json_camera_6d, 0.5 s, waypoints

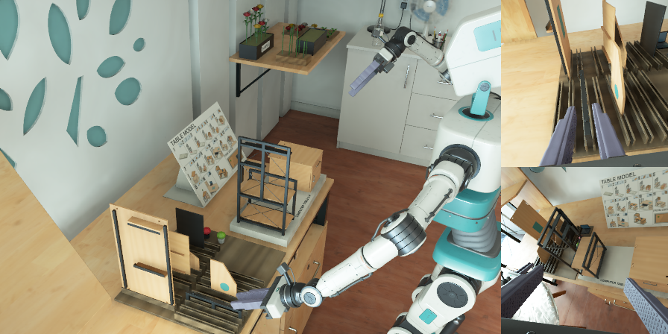R 371 -279 1886, -70 71 8, 15 4 99, 128. L -35 395 1550, -80 23 55, 40 -48 78, 26. Base. Camera 1248, 2 -85 -52
{"right": {"position": [0.371, -0.279, 1.886], "rotation": [-0.701, -0.701, 0.131, 0.146, 0.038, 0.988], "gripper": 0.128}, "left": {"position": [-0.035, 0.395, 1.550], "rotation": [-0.441, -0.847, -0.297, 0.399, -0.482, 0.780], "gripper": 0.026}, "base": [0.000, 0.000, 0.000]}

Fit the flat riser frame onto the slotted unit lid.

{"right": {"position": [0.371, -0.279, 1.886], "rotation": [-0.701, -0.701, 0.131, 0.147, 0.038, 0.988], "gripper": 0.128}, "left": {"position": [-0.102, 0.414, 1.596], "rotation": [-0.449, -0.843, -0.296, 0.400, -0.485, 0.777], "gripper": 0.026}, "base": [0.000, 0.000, 0.000]}
